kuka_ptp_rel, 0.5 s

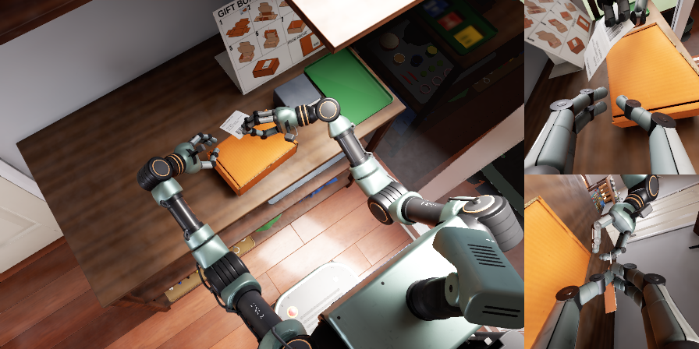R joints 26 -3 87 65 -72 -46, 641 -14 1030, 42 88 -22, 33 8 94, 0, tips 0 -5 144, 12 5 146, -12 7 146. L joints 46 4 61 55 -91 -7, 674 90 981, 17 -78 -60, -93 7 -35, 12, tips 0 15 145, 12 -14 147, -12 -14 146. Torso joints 719. Base. Camera 191 260 2089, 28 -20 -94, -58 -82 1

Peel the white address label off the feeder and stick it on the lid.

R: PTP_REL {A1 -0.18, A2 -0.20, A3 0.31, A4 -0.26, A5 -0.04, A6 0.04}
R: GRIP(0.5)
L: PTP_REL {A1 -0.25, A2 0.13, A3 0.54, A4 0.17, A5 -0.15, A6 0.16}
L: GRIP(11.8)
SET_base({forward -29.8, left 45.7, turn_left -5.87})
